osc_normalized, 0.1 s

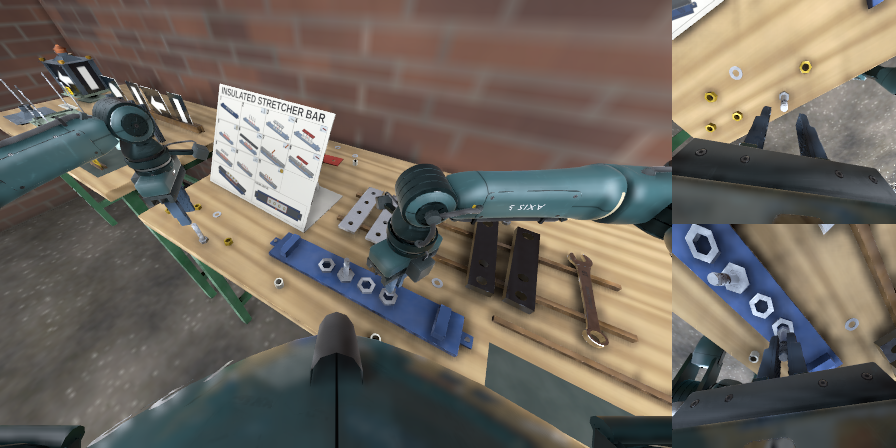R 326 -108 72, 0 0 -100, 52 -85 0, 10. L 487 346 99, 0 0 -100, -96 -27 0, 36. Base. Head 0 46. Camera 110 0 453, 70 0 -72, 0 -100 0

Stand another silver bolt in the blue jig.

[-0.006, 0.003, -0.023, 0.000, 0.000, 0.000, 1.00, 0.004, 0.000, -0.066, 0.006, 0.000, 0.000, 0.34, 0.000, 0.000, 0.000, 0.000, 0.000]
